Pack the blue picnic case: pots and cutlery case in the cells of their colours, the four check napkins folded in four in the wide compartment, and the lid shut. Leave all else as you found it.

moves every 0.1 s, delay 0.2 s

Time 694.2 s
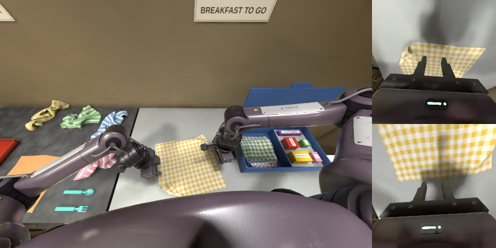C555 R539654306501600499476501597038e606556297 L468653292522597506475500597038e388592253 E492554

R498500510 L497500499496500515500e526457553
R499500506 L497500500498500510500
Le507493509
hold
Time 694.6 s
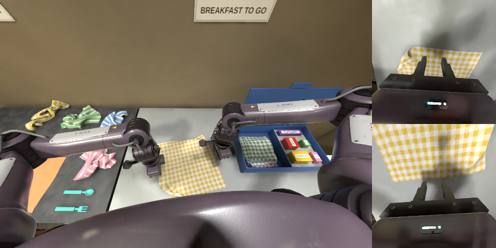C555 R538654310500600499476501597038e604556299 L467654292501600501475500597038e395574277 E492554

R499499498501500500500 L498499498
hold
hold
hold
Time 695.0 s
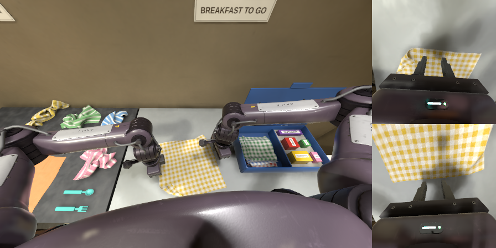C555 R538654310500600500476500597038e604556299 L467654292500600500475500597038e397572280 E492554

hold
hold
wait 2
R499507499 L499508500e502497502
R499516500 L499517501e503494504
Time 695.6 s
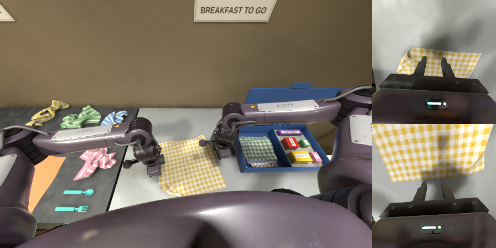C555 R538654310500600500476500597038e604556299 L467654292500600500475500597038e397572279 E492554

R499519500 L499520502e504494505
R499518501 L499519501e504497504
R499518500 L500518500e503502502
R499517499 L500517499
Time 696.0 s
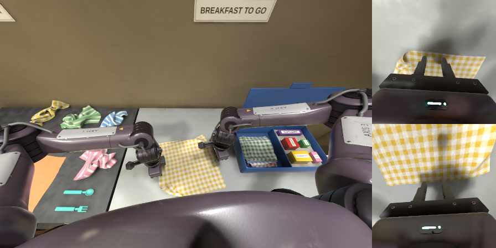C555 R538661310500600500476500597038e603558300 L466661292500600500475500597038e398570281 E492554

R499510498 L499510498
R500502499
L500500499
hold
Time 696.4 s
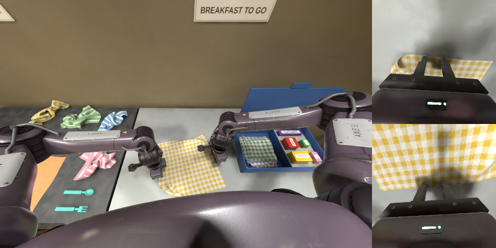C555 R537667310500600500475500597038e601562301 L466667292500600500475500597038e399572281 E492554

hold
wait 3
R500499500
hold
hold
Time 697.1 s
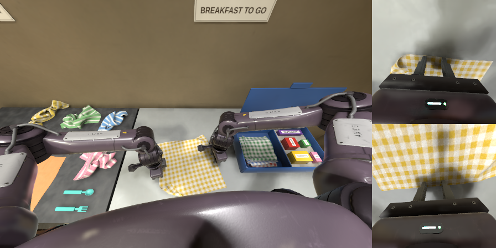C555 R537667311500600500476500597038e601562301 L466667292500600500475500597038e399572281 E492554

hold
R499500499
R499501499 L500501499
R500502499 L500502499
R500503499 L499502499
R500503499 L499503499
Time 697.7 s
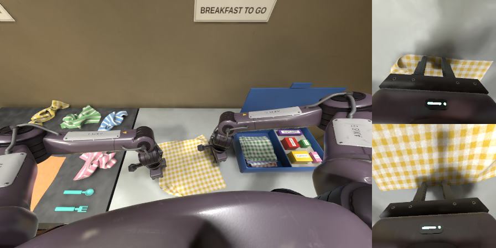C555 R537667311500600500476500597038e601562301 L466668292500600500475500597038e399572281 E492554

R500503499
hold
hold
R500503499500500500497 L499503499500500500497
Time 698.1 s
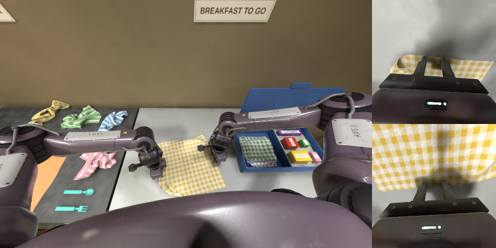C555 R537668311500600500476500597038e601562301 L466668293500600500475500597038e398572281 E492554

R500502499
hold
hold
R500502499500500500497 L499502499500500500497
hold
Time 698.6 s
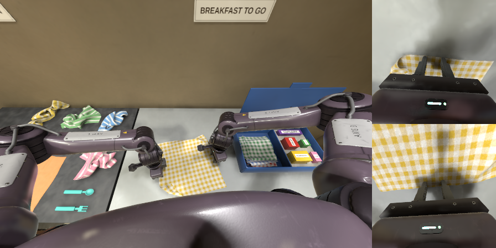C555 R537668311500600500476500597035e601562301 L466668293500600500476500597035e398572281 E492554

R500502499500500500497 L500503499500500500497
hold
R500501499500500500497 L499502499500500500497
R500502499
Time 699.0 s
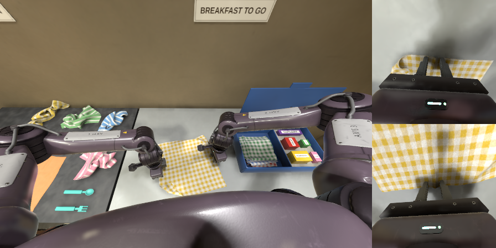C555 R537668311500600500475500597030e601562301 L466668293500600500476500597030e399572281 E492554

R500502499500500500497 L500503499500500500497
hold
R501502499500500500497 L499503498500499500497
hold
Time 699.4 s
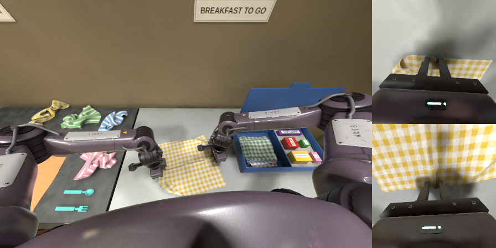C555 R537668311500600500475500597025e601562301 L466668293500600500476500597025e399572281 E492554

R501502499500500500497 L500503499500500500497
hold
R500503499500500499497 L499503499500500500497
hold
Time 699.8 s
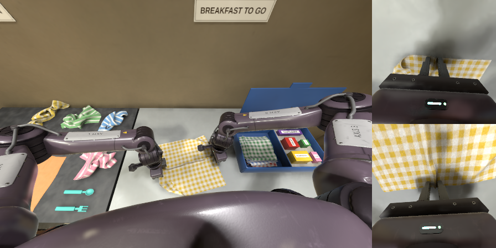C555 R537668311499600500475500597019e601562301 L466668293500600500475500597019e399572281 E492554

R500502499500500500497 L499503499500500500497
hold
R501503499500500500497 L499503499500500500497
hold
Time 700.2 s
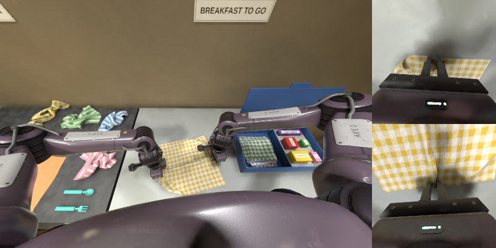C555 R537668311500600500475500597014e601562301 L466668293500600500476500597014e398572281 E492554

R501503499500500500497 L499503498500500501497
hold
R501503499500500500497 L500503499500500500497
hold
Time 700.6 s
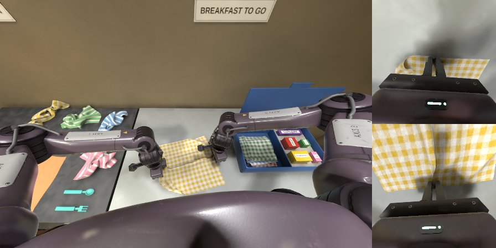C555 R537668311499600500475500597008e601562301 L466668293500600500476500597008e399572282 E492554

hold
hold
R501503498500500499497
hold
hold
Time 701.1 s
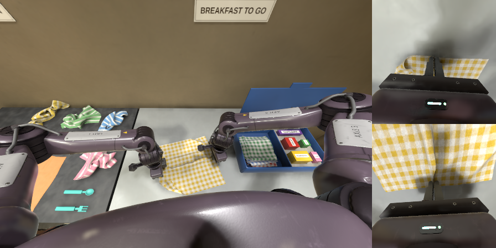C555 R537668311499600500475500597003e601562301 L466668293500600500476500597003e399572281 E492554

hold
R501502498
R501502498499500500507
hold
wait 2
